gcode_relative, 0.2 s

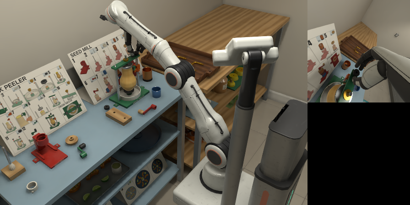R 706 -191 248, 2 -1 -100, 4 -100 1, 36, tips 21 38 177, 34 95 177, 9 95 178, -14 57 94, -31 55 84. Base. Camera -325 853 985, 53 -60 -59, -77 -64 -4

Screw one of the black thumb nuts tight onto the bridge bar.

G91 G1 X0.1 Y-0.4 Z0.5 A0.0 B0.0 C1.0 S36.6
M100 (thumb) -0.1 -1.0 0.0
